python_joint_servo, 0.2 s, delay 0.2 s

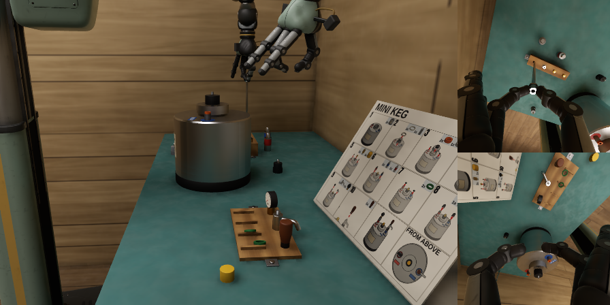R joints 113 51 -120 95 -72 25 -66, 534 -300 340, -8 20 -98, -94 -33 1, 23, tips 0 -21 129, 23 102 129, 0 19 131, -23 103 129. L joints 103 32 -127 61 -67 23 -142, 660 355 278, 1 1 -100, 13 -99 0, 6, tips 0 12 144, 23 -88 140, 0 -12 146, -23 -88 140. Torso joints 825. Base. Camera 178 -1038 388, 27 92 -28, 96 -28 0
right.servo_j([1.976, 0.889, -2.098, 1.663, -1.254, 0.433, -1.149])
right.gripper.move(0.023)
right.move_thumb(0.000, -0.021, 0.129)
right.move_index(0.023, 0.102, 0.129)
right.move_middle(0.000, 0.019, 0.131)
right.move_ring(-0.023, 0.103, 0.129)
left.servo_j([1.790, 0.550, -2.220, 1.056, -1.177, 0.408, -2.476])
left.gripper.move(0.006)
left.move_thumb(0.000, 0.012, 0.144)
left.move_index(0.023, -0.088, 0.140)
left.move_middle(0.000, -0.012, 0.146)
left.move_ring(-0.023, -0.088, 0.140)
torso.move(0.825)
base.move(0.000, 0.000, 0.000)

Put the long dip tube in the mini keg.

right.move_index(0.023, 0.103, 0.130)
right.move_middle(0.000, 0.020, 0.131)
right.move_ring(-0.023, 0.102, 0.130)
left.servo_j([1.797, 0.549, -2.221, 1.054, -1.185, 0.415, -2.480])
left.gripper.move(0.000)
left.move_thumb(0.000, -0.002, 0.139)
left.move_index(0.023, -0.087, 0.142)
left.move_middle(0.000, 0.009, 0.136)
left.move_ring(-0.023, -0.082, 0.144)
